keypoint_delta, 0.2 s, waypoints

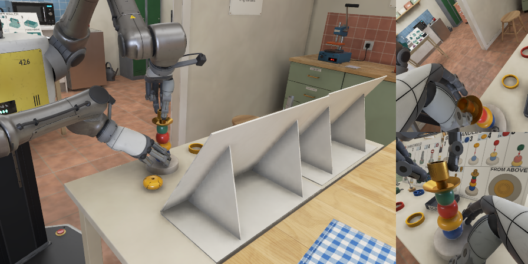R -110 432 789, 35 76 55, 86 -3 -51, 77, tips 11 4 134, 26 98 136, 7 98 136, -11 44 71. L -85 294 805, 0 100 0, 34 0 -94, 34, tips 14 -25 134, 26 -76 136, 7 -76 135, -11 -44 71. Base. Camera 473, 2 40 92, 100 -5 0

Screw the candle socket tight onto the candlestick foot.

R502507499491498504499503499t499499500i500500500m495502501 L500501499498500504501500495t500499500i500501500m500501500r500500500 B500500500
